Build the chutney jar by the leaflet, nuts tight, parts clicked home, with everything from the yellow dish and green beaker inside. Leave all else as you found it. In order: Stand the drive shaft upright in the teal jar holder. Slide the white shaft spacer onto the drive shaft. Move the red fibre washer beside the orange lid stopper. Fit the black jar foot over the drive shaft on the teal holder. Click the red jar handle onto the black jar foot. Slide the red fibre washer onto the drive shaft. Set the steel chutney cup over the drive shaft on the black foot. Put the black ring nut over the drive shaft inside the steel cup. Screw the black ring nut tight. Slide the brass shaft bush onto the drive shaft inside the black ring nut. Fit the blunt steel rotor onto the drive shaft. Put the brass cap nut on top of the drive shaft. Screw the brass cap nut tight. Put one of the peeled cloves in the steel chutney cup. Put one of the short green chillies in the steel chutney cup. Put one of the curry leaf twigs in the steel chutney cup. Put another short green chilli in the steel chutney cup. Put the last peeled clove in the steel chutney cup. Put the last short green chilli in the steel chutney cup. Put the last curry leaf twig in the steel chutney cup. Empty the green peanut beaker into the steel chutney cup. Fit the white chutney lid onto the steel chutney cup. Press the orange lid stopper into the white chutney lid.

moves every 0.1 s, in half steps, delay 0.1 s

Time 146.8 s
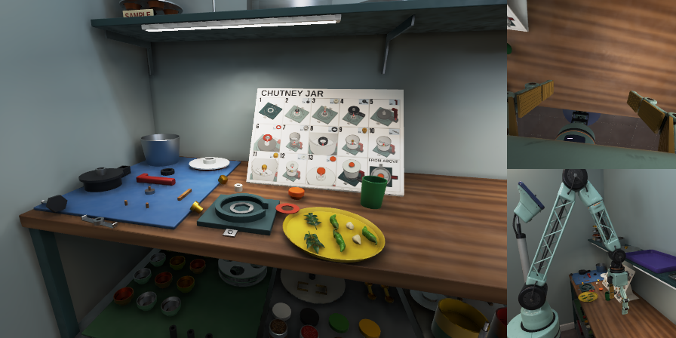C518 R653523348500600500597500476176e635334297

hold
R500488500
R500468500
R499454498
R500452500
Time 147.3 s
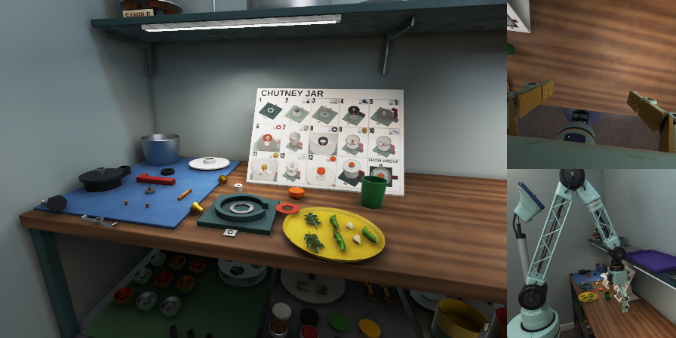C518 R653519348500600500597500476176e634332294

R501466502
R500486500
hold
R500502500
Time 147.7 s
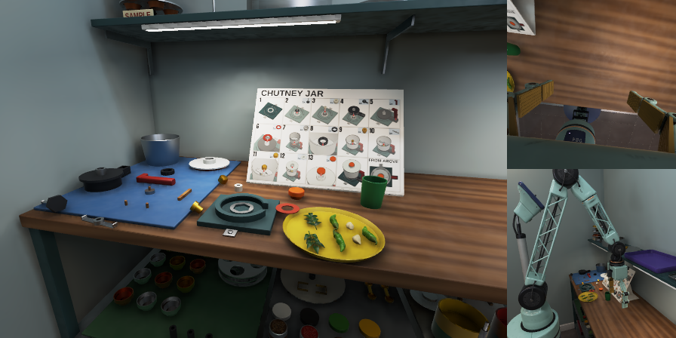C518 R653513348500600500597500476176e632329287

hold
B500500502
B500500508
B500500517
B500500526
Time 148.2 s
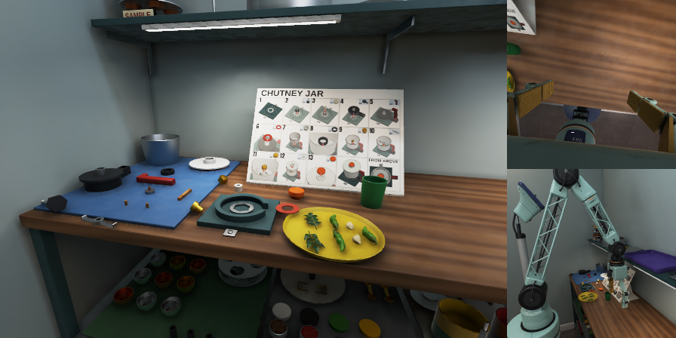C518 R652513349500600500597500477176e631329288

B500500535
B500500542
B500500549
B500500556
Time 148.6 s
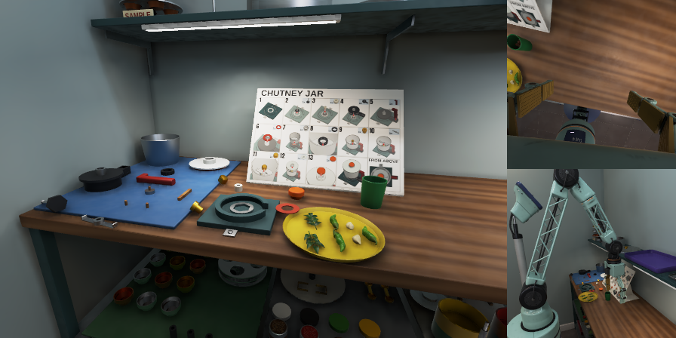C518 R639513352500600500599500487176e625329290

B500500563
B500500568
B500500572
B500500576
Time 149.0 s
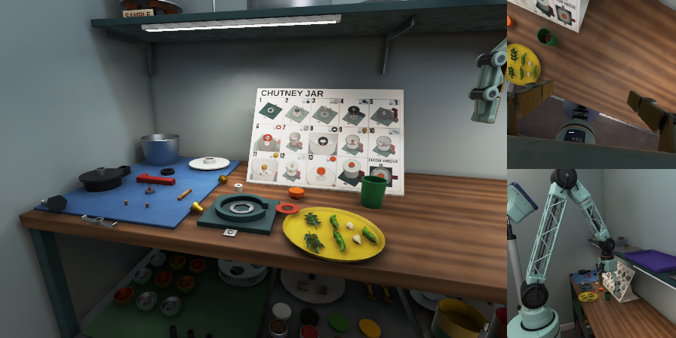C518 R615513355501600500600499505176e612330291

B500500579
B500500582
B500500582
B500500583
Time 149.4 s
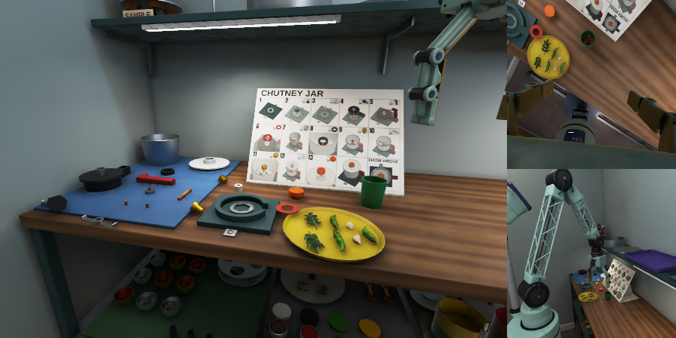C518 R584513353501600500596499529176e596330290

B500500582
B500500581
B500500578
B500500575
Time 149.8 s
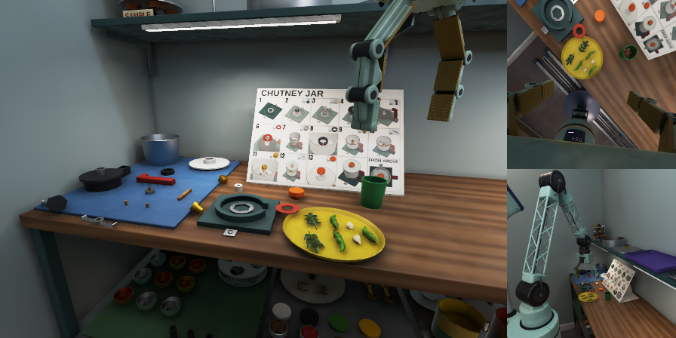C518 R554513342502600500586499551176e581330284

B500500571
B500500566
B500500559
B500500553
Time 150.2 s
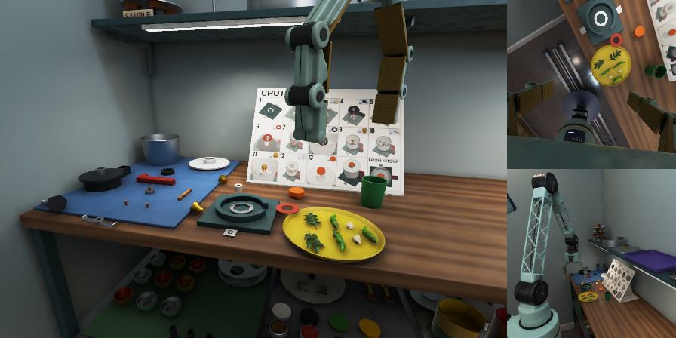C518 R530513327501600501573499569176e569330276

B500500546
B500500539
B500500531
B500500523
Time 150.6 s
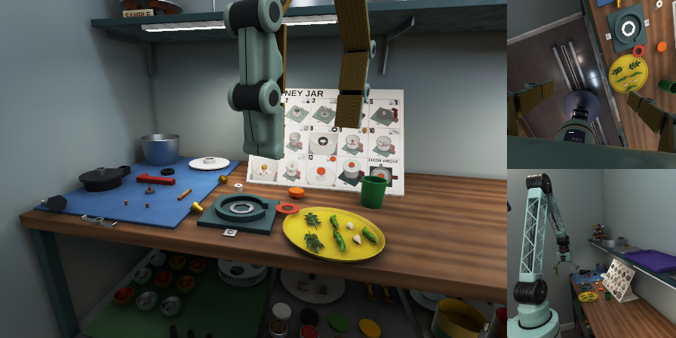C518 R516513315501600501562499578176e562330270

B500500514
hold
hold
hold
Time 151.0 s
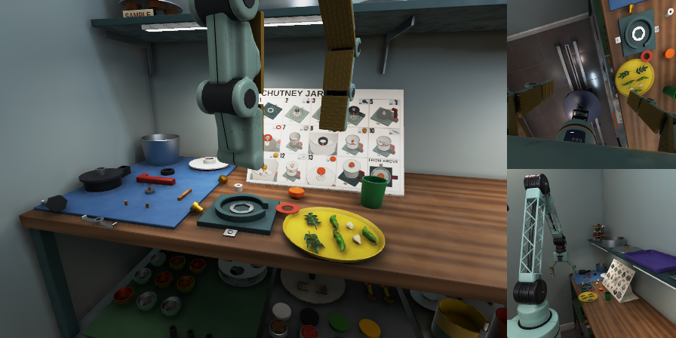C518 R512513310500600500558499581176e560329268

hold
hold
hold
R500498500
Re510508492
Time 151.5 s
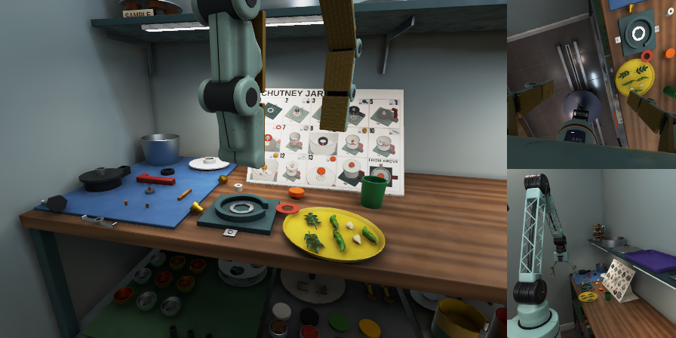C518 R512513310500600500559500581176e560329268

Re515514485
Re521518483
Re522518480
Re524522479
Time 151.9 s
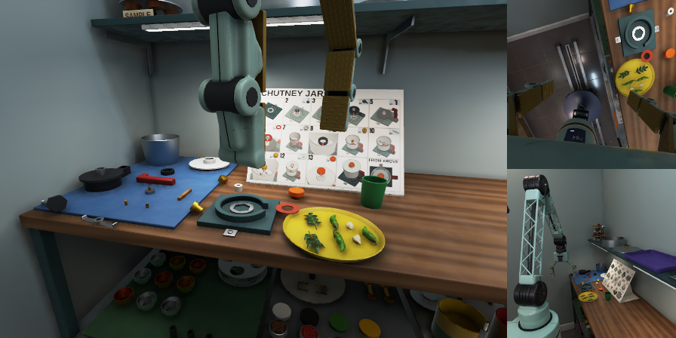C518 R512513310500600500559500581176e563332265

Re526526478
Re527530476
Re527532476
Re527532476
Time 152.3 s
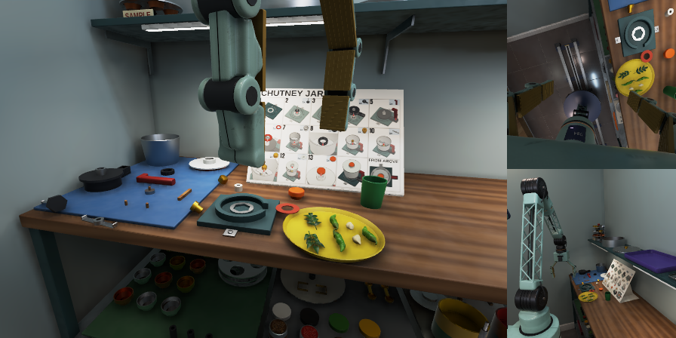C518 R512513310500600500559500581176e569337261

Re526532478
Re524532479
Re522532480
Re521530483
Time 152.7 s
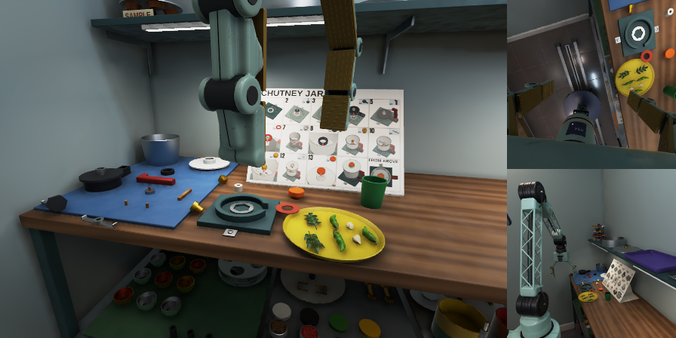C518 R512513310500600500559500581176e574344255

R500502500e515528485
Re512524488
Re511520491
R500502500
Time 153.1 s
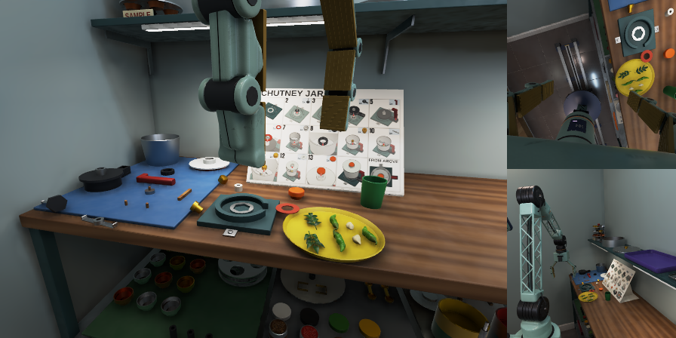C518 R512513310500600500559500581176e579351251

Re503510497
hold
hold
hold
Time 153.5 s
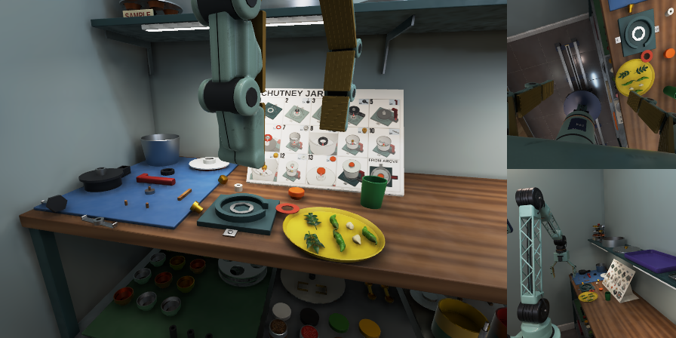C518 R512513310500600500559500581176e580353251

hold
R499498513503502501500
R500494530503504503500
R499490559507510506500
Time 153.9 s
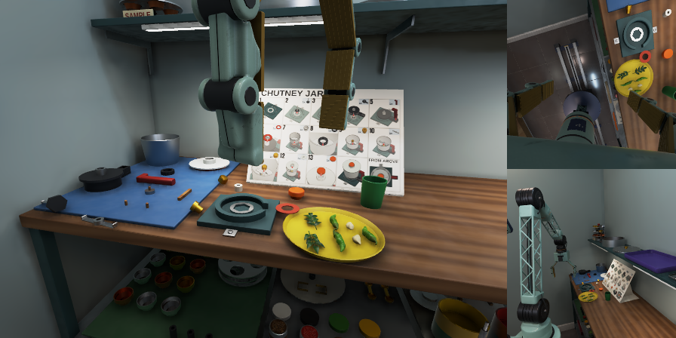C518 R512513312499600501559499580176e580352251

R498486583509514507500
R499484596510514509500
R499484600513516510500
R498482594515516509500
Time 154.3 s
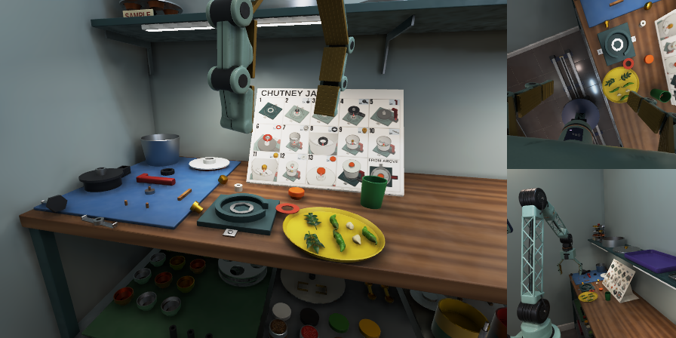C518 R512510330494600506567500574176e580353255

R498484583515514509500
R498488568513510505500
R499490555510508504500
R498494536508506503500
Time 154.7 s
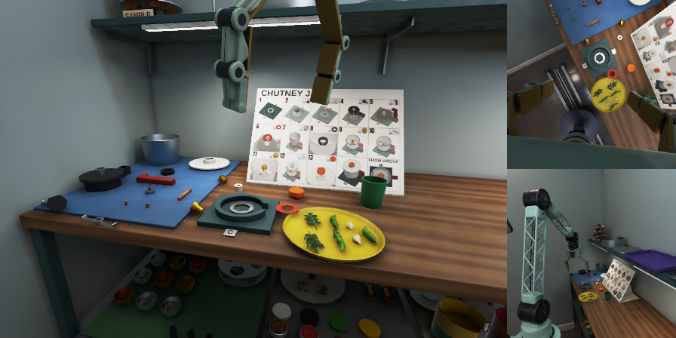C518 R511506347489599513573499568176e580354260

R500496522507504501500
R499498509
hold
R500500500503500501500
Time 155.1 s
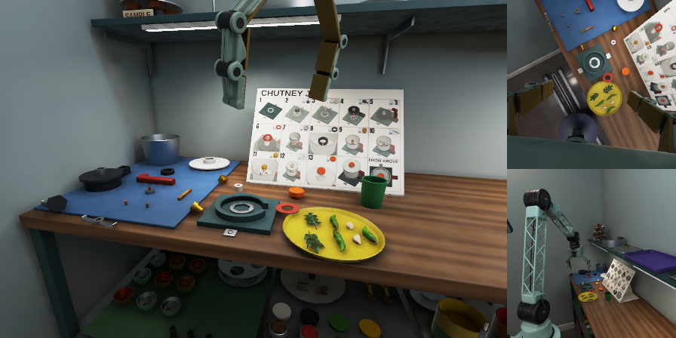C518 R511506351489598517575497566176e580354261

hold
hold
R488504503500500500460
R470510506500498500460
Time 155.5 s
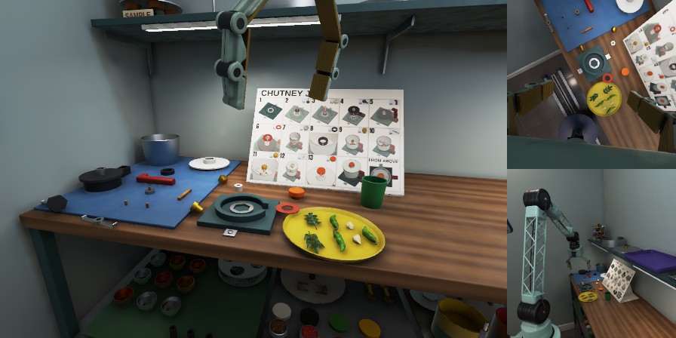C518 R511506351488598517575497566176e580354260

R443518513500496500460
R421524518500494500460
R406530520498492501460
R402530520498492501460
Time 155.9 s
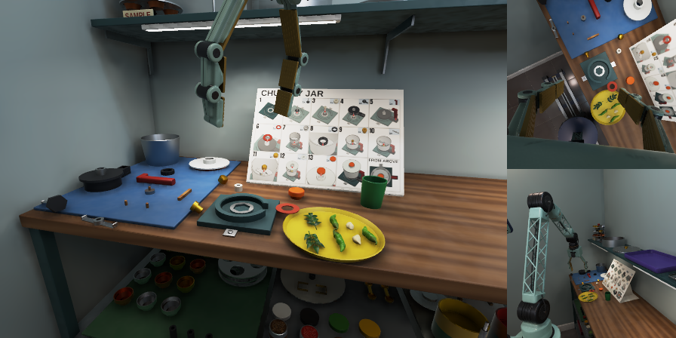C518 R497510354489598516573497569130e572357267

R400530520499492503460
R398532521501492502460
R399532523502492504460
R400530520500492504460
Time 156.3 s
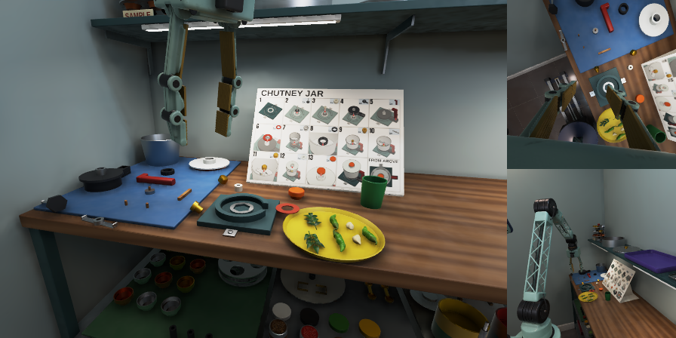C518 R476517358489598514569497573073e556364277

R403530521500492504460
R399530523500490504469
R399530523502490504500
R401530522502492504500
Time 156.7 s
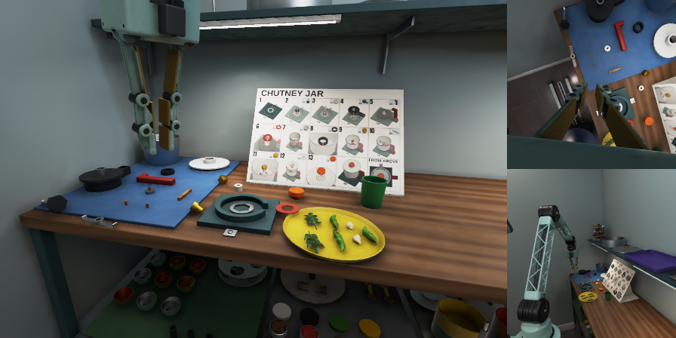C518 R454523363489599512564498577020e540374286

R400532520500492506500
R399532523500492506500
R399530523502492504500
R398530521502492504500
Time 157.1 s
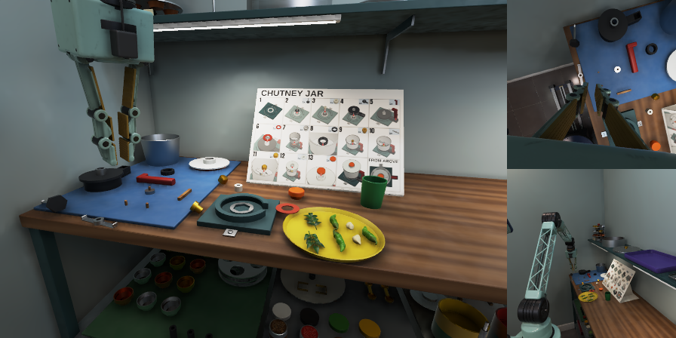C518 R433530368488599511560498580020e525385294

R399532523500492504500
R399532523500492504500
R401532522502492506500
R403530521502492506500
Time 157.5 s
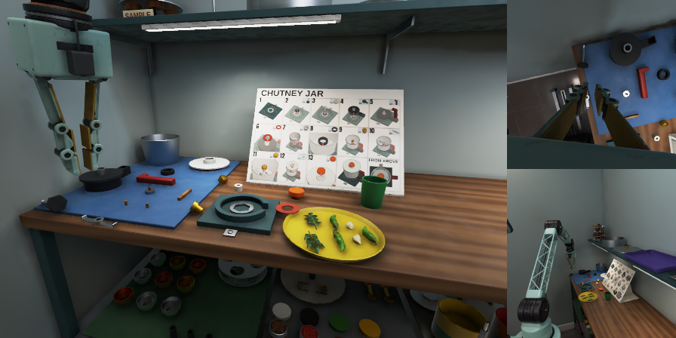C518 R411536372488599509555499584020e509401300

R409528521502492506500
R421528518502494504500
R443526515502496504500
R463524511
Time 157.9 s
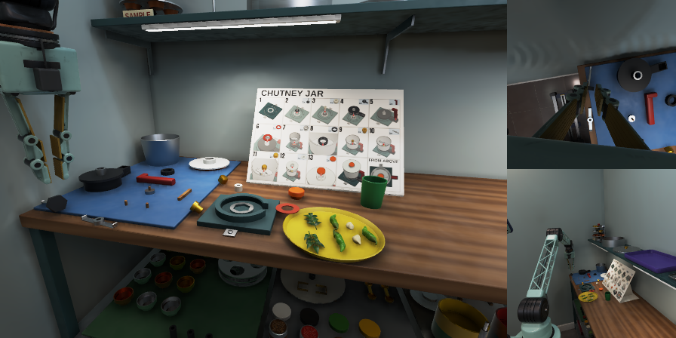C518 R392543377488599508550499586020e494421306

R483520507
R494512502
R499508503
hold
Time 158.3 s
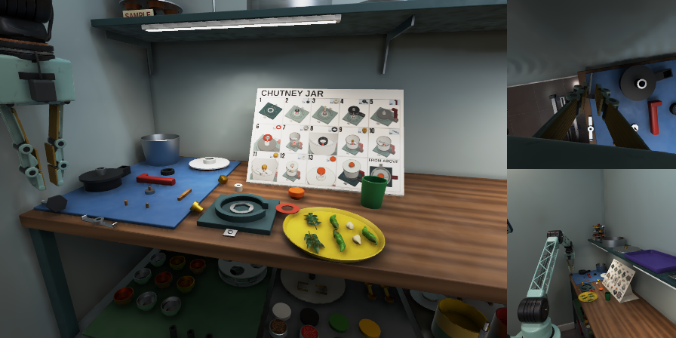C518 R389546377486599509550499586020e492423307

hold
hold
hold
hold
R501508497
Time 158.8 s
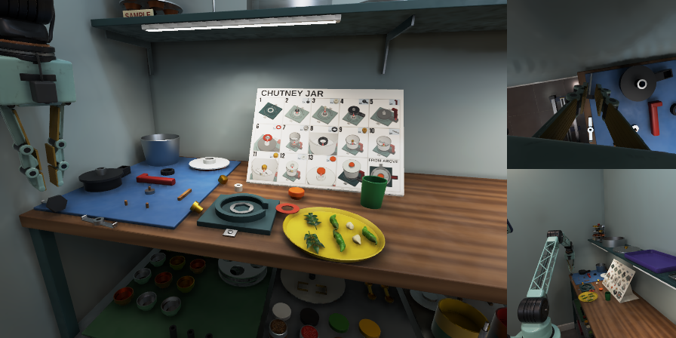C518 R389547378486599509550499586020e493423307

R500518496
R497530497499498503500
R496536500
R496538502500500500500
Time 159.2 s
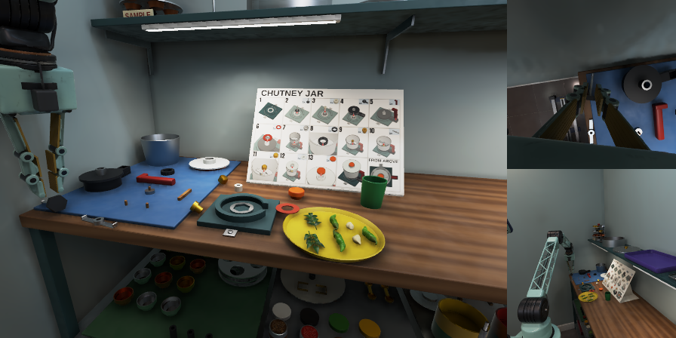C518 R389552377485598508549500587020e492425307

R496532502
R496522502
R498512501
R498506501
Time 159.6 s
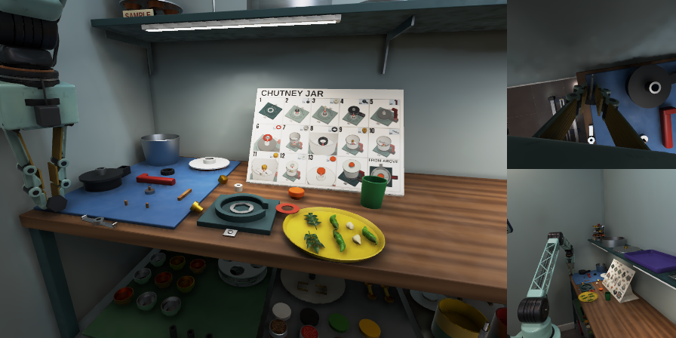C518 R388557377485599509550500587020e490427308

hold
R500500500500500500480
hold
hold
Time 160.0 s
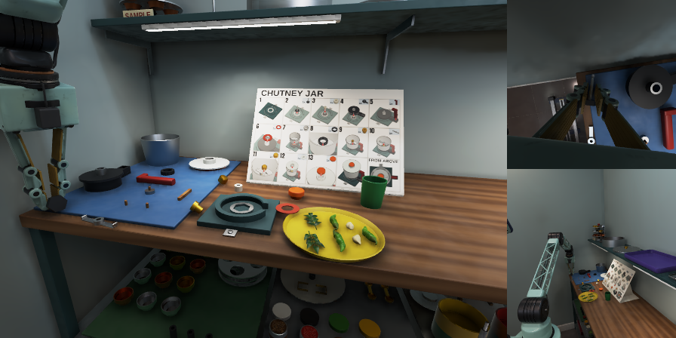C518 R388558377485598509550500587007e490428308

hold
hold
hold
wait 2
R503492501
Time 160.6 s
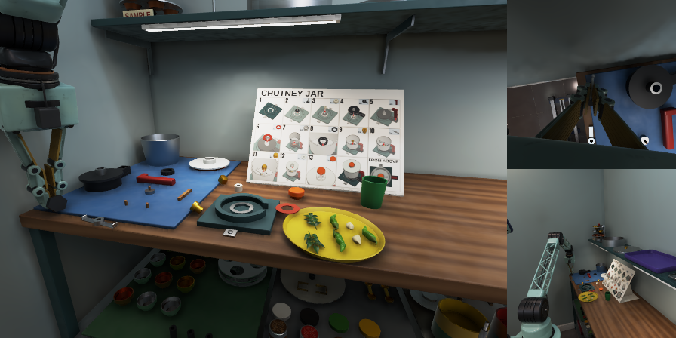C518 R388558377485598509550500587006e490428308

R506482500500502500500
R521472498498508501500
R540470498497516499500
R568474495495526498500
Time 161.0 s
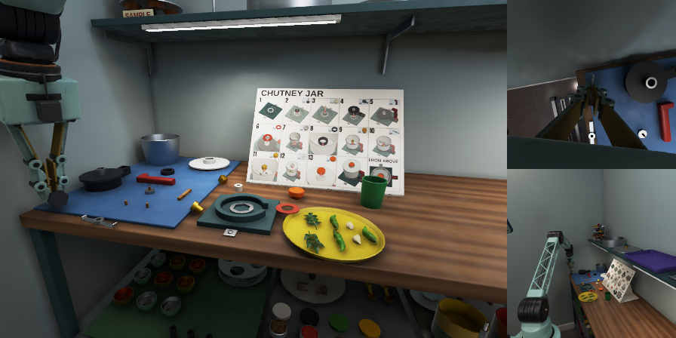C518 R393553377485598509555501583006e494422307

R585484495494534496500
R593490493494536496500
R594490491493536494500
R595490493493538494500
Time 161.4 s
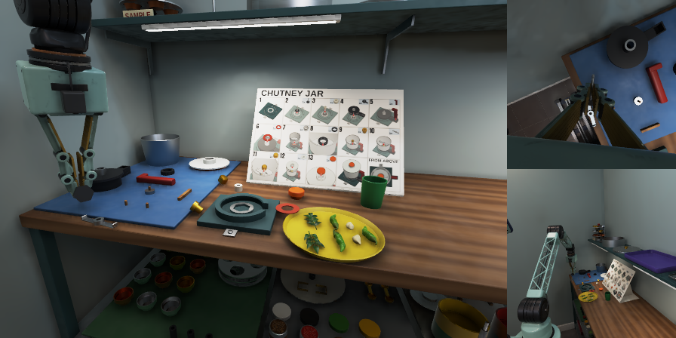C518 R409550376487599509573503569006e502412306

R595490493491538495500
R595490493491538495500
R595490493493538494500
R595490493495538493500
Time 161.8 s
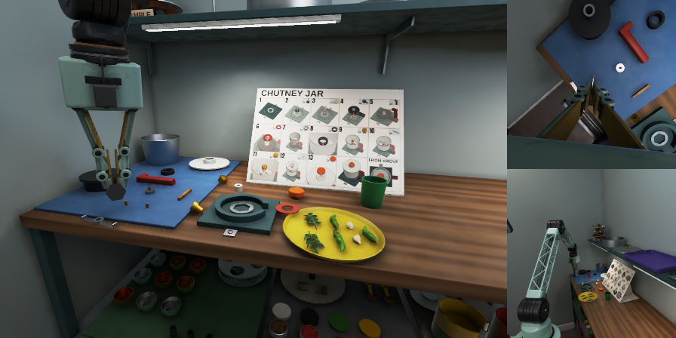C518 R430548374490599508589505545006e513401304

R595492493495538493500
R595490493495538493500
R593490493495538493500
R593490493495538493500
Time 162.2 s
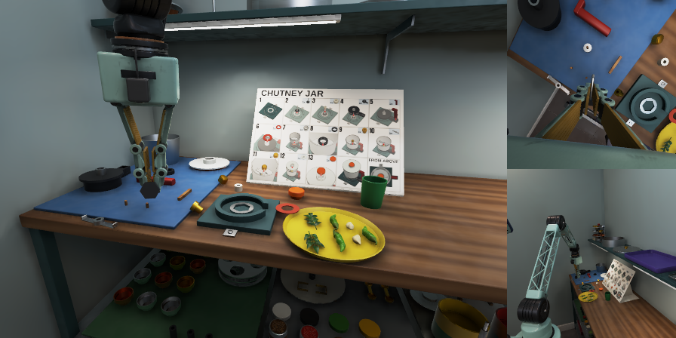C518 R450546372494600508598505518006e523391303

R595492495495538493500
R595494493495538493500
R595494493495538493500
R593496493497538493500
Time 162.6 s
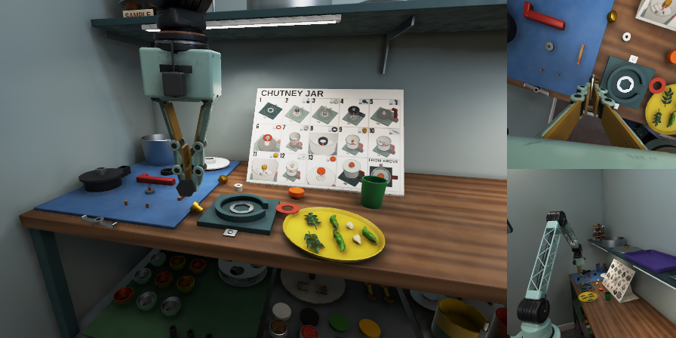C518 R471545371498600506599503489006e534384301

R595498495498538494500
R595502495498538494500
R595502495498538494500
R593504493499538492500
